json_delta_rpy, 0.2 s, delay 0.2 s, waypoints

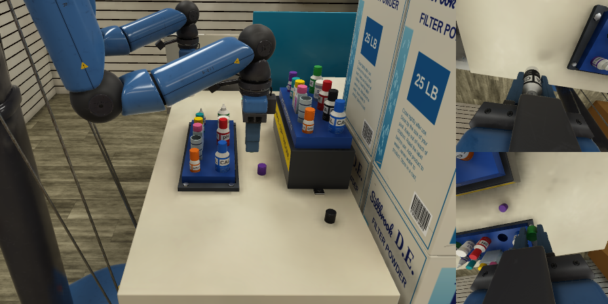R 454 -156 135, 0 -1 -100, -20 -98 1, 22. L 371 343 101, 0 0 -100, -21 -98 0, 34. Base. Camera 235 -916 566, 18 85 -50, 98 -20 1

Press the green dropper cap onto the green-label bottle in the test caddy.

{"right": {"position": {"x": -0.9, "y": 116.0, "z": -0.3}, "rotation": {"roll": 0.4, "pitch": -0.1, "yaw": 0.0}, "grip": 0.00}, "left": {"position": {"x": 0.1, "y": 0.2, "z": 0.0}, "rotation": {"roll": 0.0, "pitch": 0.0, "yaw": -0.1}, "grip": 0.00}, "base": {"forward": 0.4, "left": 0.1, "turn_left": 0.0}}
